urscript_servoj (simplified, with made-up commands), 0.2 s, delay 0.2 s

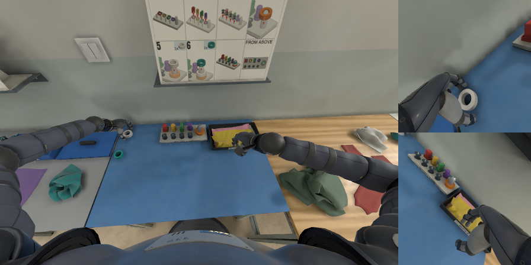R joints 48 60 -74 127 31 -63 57, 453 -189 108, 0 0 -100, 96 28 0, 39, tips 15 20 125, 24 74 126, 6 74 126, -10 40 66, -21 39 59. L joints 67 56 -99 65 85 -23 11, 621 438 20, -1 -3 -100, -100 6 0, 70, tips 15 -5 125, 23 -89 126, 6 -89 126, -10 -41 66, -21 -39 59. Torso joints 753. Base. Head 0 52. Camera 125 0 658, 62 0 -79, 0 -100 0
right: servoj([0.8417, 1.0516, -1.2852, 2.2082, 0.5469, -1.0916, 0.9951])
right: rq_move(150)
right: set_thumb([0.015, 0.020, 0.125])
right: set_index([0.024, 0.074, 0.126])
right: set_middle([0.006, 0.074, 0.126])
right: set_ring([-0.010, 0.040, 0.066])
right: set_little([-0.021, 0.039, 0.059])
left: servoj([1.1695, 0.9841, -1.7241, 1.1306, 1.4758, -0.3960, 0.1853])
left: rq_move(70)
left: set_thumb([0.015, -0.005, 0.125])
left: set_index([0.023, -0.089, 0.126])
left: set_middle([0.006, -0.089, 0.126])
left: set_ring([-0.010, -0.041, 0.066])
left: set_little([-0.021, -0.039, 0.059])
set_torso([0.753])
set_base([0.000, 0.000, 0.0000])
set_head([-0.0004, 0.9073])

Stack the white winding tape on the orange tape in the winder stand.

right: set_little([-0.022, 0.039, 0.059])
left: servoj([1.1617, 0.9775, -1.7215, 1.1197, 1.4816, -0.3903, 0.1774])
left: rq_move(73)
left: set_thumb([0.015, -0.006, 0.125])
left: set_index([0.023, -0.087, 0.126])
left: set_middle([0.006, -0.087, 0.126])
left: set_little([-0.021, -0.039, 0.060])
set_base([0.000, 0.000, -0.0001])
set_head([0.0007, 0.9073])
